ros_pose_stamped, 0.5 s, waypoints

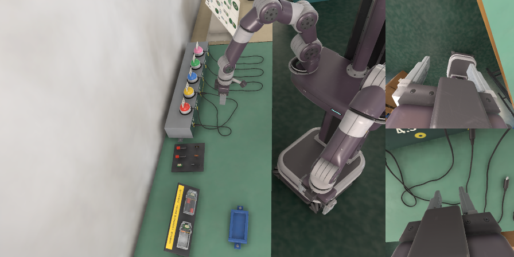R 413 -364 68, 14 -12 -98, -70 -71 -1, 44. L 498 263 102, 0 0 -100, 0 -100 0, 94. Base. Camera 902 432 1097, -21 -58 -79, -80 56 -20
right_pose: {position: {x: 0.4129, y: -0.3638, z: 0.0677}, orientation: {x: 0.921, y: -0.379, z: 0.087, w: 0.032}}
right_gripper: {position: 0.0445}
left_pose: {position: {x: 0.4983, y: 0.2629, z: 0.1017}, orientation: {x: 1.000, y: 0.000, z: -0.001, w: 0.001}}
left_gripper: {position: 0.0940}
base: {forward: 0.0000, left: 0.0000, turn_left: 0.000}

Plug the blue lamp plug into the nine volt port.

right_pose: {position: {x: 0.2759, y: -0.4658, z: 0.0481}, orientation: {x: 0.921, y: -0.379, z: 0.083, w: 0.034}}
left_pose: {position: {x: 0.4984, y: 0.2624, z: 0.1018}, orientation: {x: 1.000, y: 0.000, z: 0.000, w: 0.000}}
base: {forward: 0.0000, left: 0.0001, turn_left: 0.000}
